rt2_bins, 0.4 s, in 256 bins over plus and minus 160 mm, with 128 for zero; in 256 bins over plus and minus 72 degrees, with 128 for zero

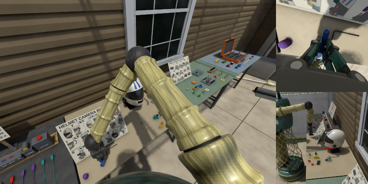R 464 144 879, 3 1 -100, 25 -97 -1, 14. Base. Head -15 40. Camera 132 -21 1684, 74 -20 -64, -26 -97 0

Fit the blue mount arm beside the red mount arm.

0 162 60 159 133 124 118 254 128 128 128 128 128
